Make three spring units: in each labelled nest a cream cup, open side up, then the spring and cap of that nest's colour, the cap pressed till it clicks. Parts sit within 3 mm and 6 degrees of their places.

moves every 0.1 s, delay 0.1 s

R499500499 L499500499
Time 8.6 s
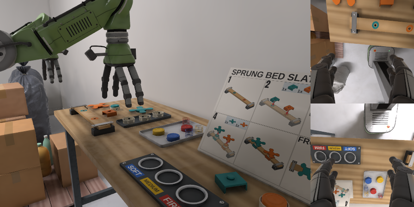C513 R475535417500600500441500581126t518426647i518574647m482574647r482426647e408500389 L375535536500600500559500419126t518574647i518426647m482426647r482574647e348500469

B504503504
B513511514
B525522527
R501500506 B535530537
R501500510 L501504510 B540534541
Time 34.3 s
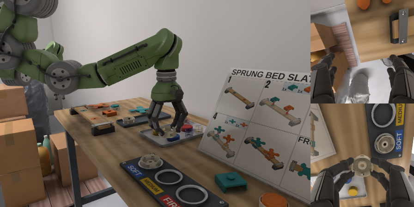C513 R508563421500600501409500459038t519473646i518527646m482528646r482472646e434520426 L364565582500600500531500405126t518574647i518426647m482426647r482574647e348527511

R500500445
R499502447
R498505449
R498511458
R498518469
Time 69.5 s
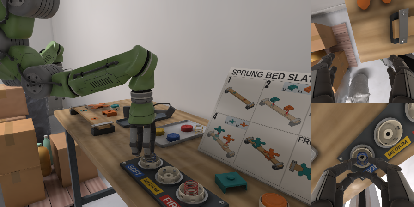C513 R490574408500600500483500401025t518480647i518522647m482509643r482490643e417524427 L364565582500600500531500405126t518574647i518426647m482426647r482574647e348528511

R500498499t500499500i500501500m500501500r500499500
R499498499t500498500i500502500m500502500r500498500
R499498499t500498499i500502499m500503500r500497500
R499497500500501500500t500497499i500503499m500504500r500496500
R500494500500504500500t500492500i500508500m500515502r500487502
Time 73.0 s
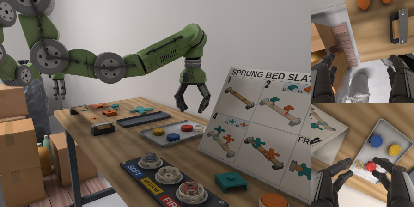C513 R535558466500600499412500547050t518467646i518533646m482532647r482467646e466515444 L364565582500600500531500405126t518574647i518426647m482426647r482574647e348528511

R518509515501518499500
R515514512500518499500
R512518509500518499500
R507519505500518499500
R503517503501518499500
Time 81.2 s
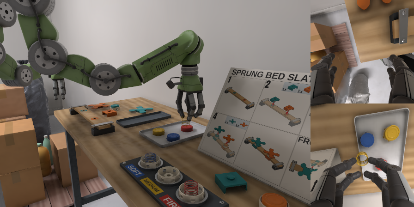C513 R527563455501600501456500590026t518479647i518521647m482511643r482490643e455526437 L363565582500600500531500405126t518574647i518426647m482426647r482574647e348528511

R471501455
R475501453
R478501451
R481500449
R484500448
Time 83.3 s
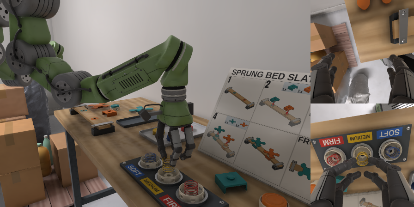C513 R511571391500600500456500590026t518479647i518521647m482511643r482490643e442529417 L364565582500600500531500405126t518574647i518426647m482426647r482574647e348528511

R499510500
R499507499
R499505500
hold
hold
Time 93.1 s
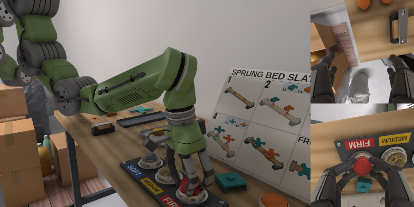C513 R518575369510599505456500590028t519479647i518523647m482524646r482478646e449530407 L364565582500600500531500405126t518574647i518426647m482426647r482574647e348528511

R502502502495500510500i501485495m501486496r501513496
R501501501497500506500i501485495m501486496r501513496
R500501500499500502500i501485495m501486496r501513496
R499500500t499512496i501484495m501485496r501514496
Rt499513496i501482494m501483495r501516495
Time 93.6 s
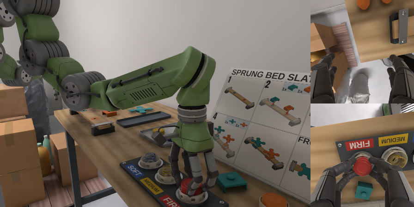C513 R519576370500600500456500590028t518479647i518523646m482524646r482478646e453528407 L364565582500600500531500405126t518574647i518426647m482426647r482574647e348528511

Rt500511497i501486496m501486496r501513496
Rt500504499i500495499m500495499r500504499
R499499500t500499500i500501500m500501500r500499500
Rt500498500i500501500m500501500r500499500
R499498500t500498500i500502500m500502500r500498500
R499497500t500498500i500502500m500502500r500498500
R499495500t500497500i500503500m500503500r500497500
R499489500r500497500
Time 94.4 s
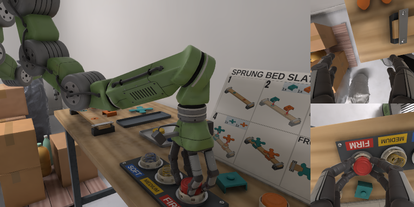C513 R519575370500600500456500590035t519475647i518527647m482527647r482475646e453527407 L364565582500600500531500405126t518574647i518426647m482426647r482574647e348528511

R499484500t500497500i500501500m500501500r500499500
R499488500m500499500
Ri500499500
hold
Rr500499500
Rt500504499i500497500m500497500r500502500
R498500500t500507499i500494500m500495500r500505500
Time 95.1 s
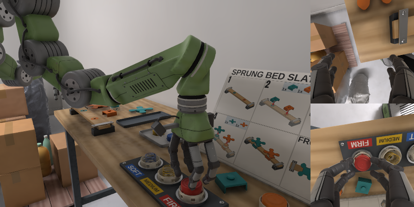C513 R519570370500600500456500590038t519473647i518527647m482527647r482473646e453526406 L364565582500600500531500405126t518574647i518426647m482426647r482574647e348528511

R498500501
R498500501t500505500i500494500m500495500r500505500
R499500500t500504500i500494500m500495500r500505500
R499501500t500504500i500494500m500495500r500505500
R499501500t500505500i500494500m500495500r500505500
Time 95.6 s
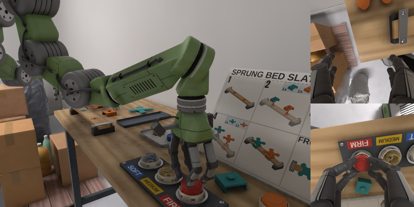C513 R518571370500600500456500590022t519481646i518519647m482520647r482480646e453526406 L364565582500600500531500405126t518574647i518426647m482426647r482574647e348528511

Rt500504500i500494500m500495500r500505500
R499501500t500504500i500494500m500495500r500505500
R498503500t500504500i500494500m500495500r500505500
R498505500t500504500i500494499m500495500r500505500
R499507499t500504500i500494500m500495500r500505500
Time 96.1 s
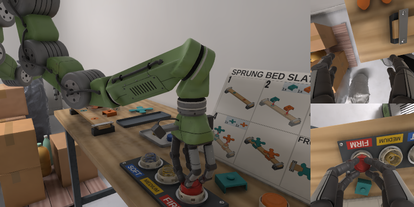C513 R518572370500600500456500590007t519488646i518510647m482513647r482487646e453527407 L364565582500600500531500405126t518574647i518426647m482426647r482574647e348528511

R499509499t500504500i500495500m500495500r500505500
R499511500t500504500m500495500r500505500
R498512500t500504500m500496500r500504500
R498515500t500504500m500496500r500504500
R498516500t500502499i500497499m500497499r500503499
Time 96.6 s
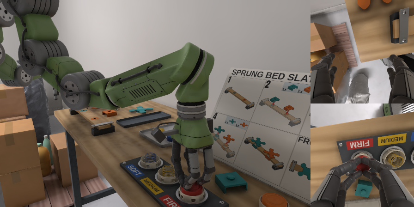C513 R519574370501600499456501590000t519492647i518505646m482508646r482493647e453528407 L363565582500600499531499405126t518574647i518426647m482426647r482574647e348528511

R498517501t500506497i500490496m500490496r500510496
Rt500511495i500483492m500484492r500516492
Rt500512495i500482492m500484492r500516492
R498515501
R498514501t500510496i500484493m500486493
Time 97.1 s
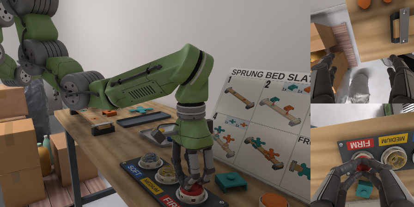C513 R519574369501600499456502590000t519493646i518504645m482506645r482495645e453528407 L363565582500600500531499405126t518574647i518426647m482426647r482574647e348528511

R498508501t500501498i500495497m500496497r500504497
R498501502t500483501i500517501m500516501r500484501
R498493503t500473501i500532501m500530501r500470501
R498483505t500473502i500532502m500530502r500470502
R495475516t500481500
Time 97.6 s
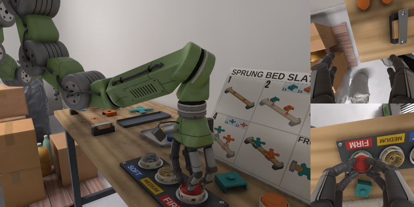C513 R519571371500600500456500590041t519470647i518527647m482528647r482472647e453527407 L364565581500600500531500405126t518574647i518426647m482426647r482574647e348528511

R492474529t500493500m500509500
R491482541
R491491549
R490497552
R490499552
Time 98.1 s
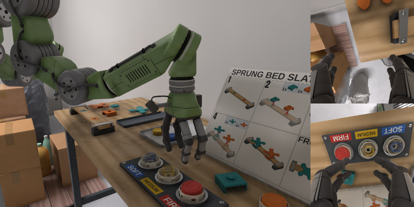C513 R515564393501600499456501590058t519463647i518536647m482537647r482463647e446526417 L364565582500600500531500405126t518574647i518426647m482426647r482574647e348528511

R490500551
R490500551
R489500551
R490500552
R490500552
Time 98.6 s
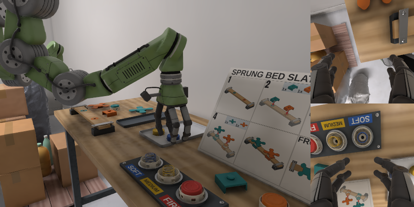C513 R510564421501600499456501590058t519463647i518537647m482537647r482463647e438529426 L364565582500600500531500405126t518574647i518426647m482426647r482574647e348528511

R490499551
R490500551
R490500551
R490500551
R490500550
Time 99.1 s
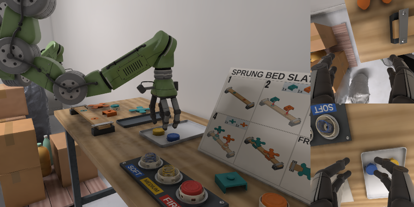C513 R505564449501600499456501590058t519463647i518537647m482537647r482463647e435529432 L364565582500600500531500405126t518574647i518426647m482426647r482574647e348528511

R490502549
R491505547
R493511539
R495517528
R497519515
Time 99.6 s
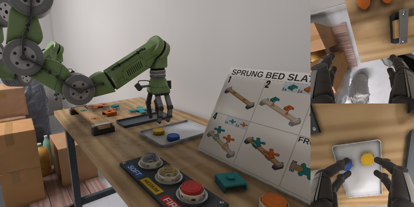C513 R502569471500600499456501590058t519463647i518537647m482537647r482463647e437533439 L364565582500600500531500405126t518574647i518426647m482426647r482574647e348528511

R498518507
R499511502
R499505500
hold
hold
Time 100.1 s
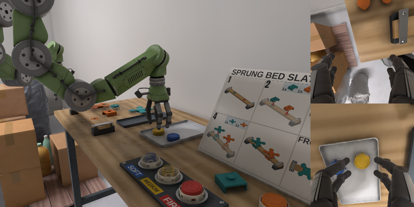C513 R501574474500600500456500590058t519463647i518537647m482537647r482463647e437537439 L364565582500600500531500405126t518574647i518426647m482426647r482574647e348528511

hold
R500507499t500505500i500495500m500495500r500505500
R500515498
R500516498t500505500i500495500m500495500r500505500e498504498
R500512499t500505500i500494500m500495500r500506500e498502499
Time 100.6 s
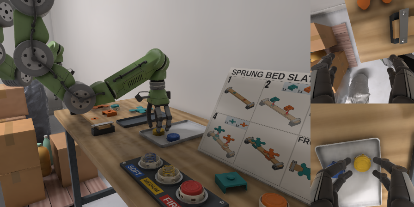C513 R501579473500600500456500590049t519467647i518532647m482533647r482467647e436539439 L364565582500600500531500405126t518574647i518426647m482426647r482574647e348528511

R499507500t500505500i500494500m500495500r500506500e499502499
Rt500506500i500494500m500495500r500506500e500501500
R499499499t500506500i500494500m500495500r500506500
Rt500506500i500494500m500495500r500506500
Rt500506500i500494500m500495500r500506500
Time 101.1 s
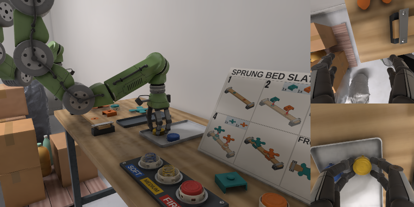C513 R501581473500600500456500590033t519476647i518525647m482526647r482475647e436539438 L363565582500600500531500405126t518574647i518426647m482426647r482574647e348528511

Rt500506500i500499500m500495500r500503500
Rt500503499i500495499m500496499r500505499
Rt500508497i500487496m500488497r500512496
Rt500512495i500478492m500481493r500520493
Rt500514494i500477491m500479492r500521491
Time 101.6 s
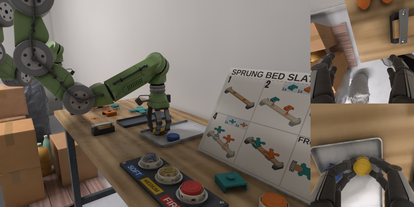C513 R501581473500600500456500590029t519478647i518523647m482524647r482478647e436539438 L364565582500600500531500405126t518574647i518426647m482426647r482574647e348528511

Rt500512496i500481493m500483494r500518494
Rt499509497i500485495m500487496r500515495
Rr500514495
R500500499
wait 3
R499490499500502500500
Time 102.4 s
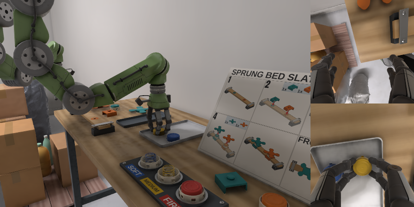C513 R502581473500600500456500590028t519478646i518523647m482523646r482478646e436539438 L364565582500600500531500405126t518574647i518426647m482426647r482574647e348528511

R499479498500503500500
R500468491500505500500
R501463481500507500500
R504469466500508500500t500510497i500484495m500486496r500515495
R506480454500508501500t500512496i500482494m500484495r500518494
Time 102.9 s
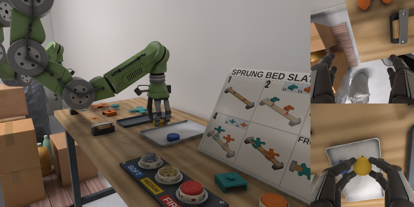C513 R502567468501600500464500593028t519478646i518523647m482523646r482478646e436532437 L364565582500600500531500405126t518574647i518426647m482426647r482574647e348528511

R508491447500508501500t500513495i500480492m500482493r500519493
R509497445499507500500t500514495i500479492m500481493r500520492
R509500445499507500500
R509500445499508500500
R508500445499508500500
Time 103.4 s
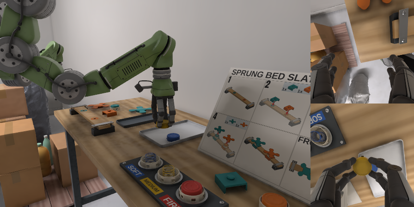C513 R506564439500600501478499598028t519479646i518522646m482523646r482478646e435529429 L364565582500600500531500405126t518574647i518426647m482426647r482574647e348528511

R508500445499508500500
R506500444499508500500
R504500444499508500500
R501500445499507499500
R498501447499507499500
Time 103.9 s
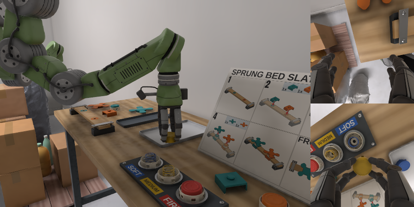C513 R509564409500600501493499600028t519479646i518522646m482523646r482478646e439528422 L364565582500600500531500405126t518574647i518426647m482426647r482574647e348528511

R496503454499508500500
R495506464500508500500
R496510475499508500500
R497512484499507500500t499511496i500482494m500484495r500517494
R498509492499505500500t499509497i500485495m500487496r500514495
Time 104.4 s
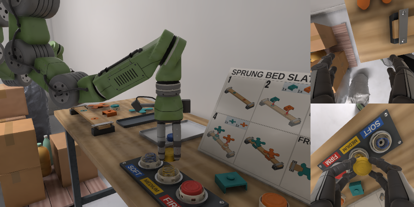C513 R507568390500600500507500600028t519479646i518522646m482523646r482478646e440530417 L364565582500600500531500405126t518574647i518426647m482426647r482574647e348528511

R499504498r500514496
R498502500
hold
hold
hold
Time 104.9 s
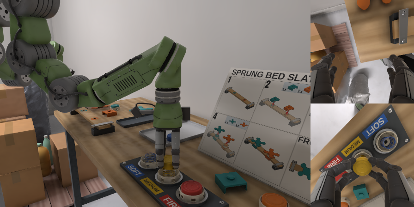C513 R507570388500600500510500599028t519478646i518522646m482523646r482478646e440531417 L364565582500600500531500405126t518574647i518426647m482426647r482574647e348528511

hold
R499505500500500493500
R498511500499500487500
R497511500499500487500
R497507501499500491500
R496504500
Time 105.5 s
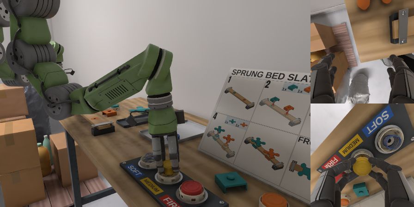C513 R507574389515599499510500599028t519478646i518522646m482523646r482478646e431539420 L364565582500600500531500405126t518574647i518426647m482426647r482574647e348528511

R496502500
R498501500501500504500
R500501499501500509500
R503502499501500511500
R504502500501500511500
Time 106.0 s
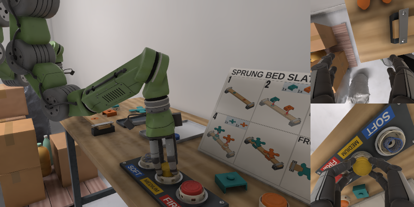C513 R506575389509600499510500599028t519478646i518522646m482523646r482478646e435537419 L364565582500600500531500405126t518574647i518426647m482426647r482574647e348528511

R502501500501500507500
hold
Rt500511497r501516495
Rt500512496i501482494m501484495r501518494
Rt500507498i500489497m500491498r500511497
Rt500502499i500496499m500497499r500504499
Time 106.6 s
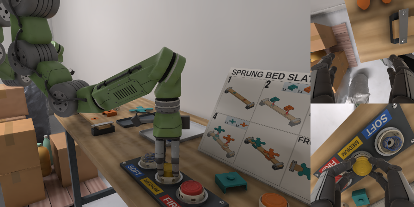C513 R507576389500600500510500599028t519478646i518522646m482523646r482478646e439535418 L364565582500600500531500405126t518574647i518426647m482426647r482574647e348528511

R499499499t500499500i500501500m500501500r500499500
Rt500499500i500501500m500501500r500499500
R499498500t500498500i500501500m500502500r500498500
R499497500t500497500i500502500m500502500r500498500
R499495500t500496500i500503500m500503500r500497500
R499489499r500497500
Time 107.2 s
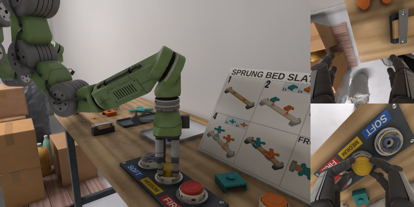C513 R507575389500600500510500599035t519475646i518525647m482526646r482474647e439534418 L364565582500600500531500405126t518574647i518426647m482426647r482574647e348528511

R499485499m500501500
R499489500t499499500
hold
hold
hold
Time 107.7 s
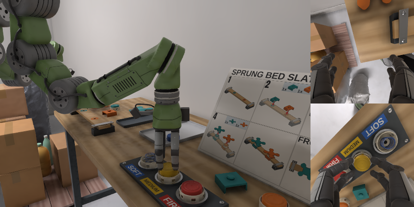C513 R507571389500600500510500599039t518472647i518527647m482527646r482472647e439532417 L364565582500600500531500405126t518574647i518426647m482426647r482574647e348528511

Rt500505500i500495500m500495500r500505500
R499500499e500497500
R499501499t500505500i500495500r500505500e499495501 Le500500500
Rt500505500i500495500m500495500r500505500e499496501 Le500501500
R499501500t500505500i500495500m500495500r500505500
R499501500t500505500i500495500r500505500
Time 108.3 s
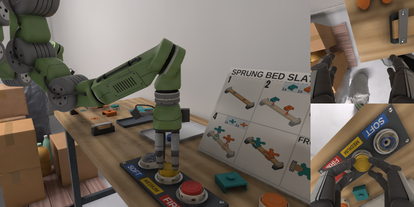C513 R507571389500600500510500599025t518480647i518521647m482521646r482479647e439531418 L364565582500600500531500405126t518574647i518426647m482426647r482574647e348528511

Rt500505500i500495500m500495500r500505500
R499501500t500505500i500495500m500495500r500505500
R499503500t500505500i500495500r500505500
R499505499t500505500i500495500m500495500r500505500
R499507499t500505500i500495500m500495500r500506500
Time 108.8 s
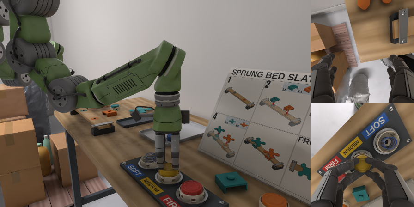C513 R507573389500600500510500599010t518487646i518514647m482514646r482486647e439532418 L364565582500600500531500405126t518574647i518426647m482426647r482574647e348528511

R499509500t500505500i500495500m500495500r500505500
R499511500t500505500i500495500m500495500r500505500
R499513500t500505500i500495500m500495500r500505500
R499515500t500505500m500495500r500505500
R499516500i500495500m500495500r500505500
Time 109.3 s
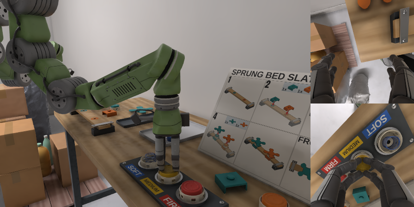C513 R507574388501600499510500599001t518492647i518510647m482508647r482492647e439533418 L363565582500600499531499405126t518574647i518426647m482426647r482574647e348528511

R499517501
Rt500503499i500496499m500496499r500504499
R498517501t500508497i500490496m500490496r500510496
R498517501501500501500t500512495i500484493m500484492r500516492
R498515502t500512494i500485492m500483491r500517491
R498508503t500501498i500496497m500494496r500505496
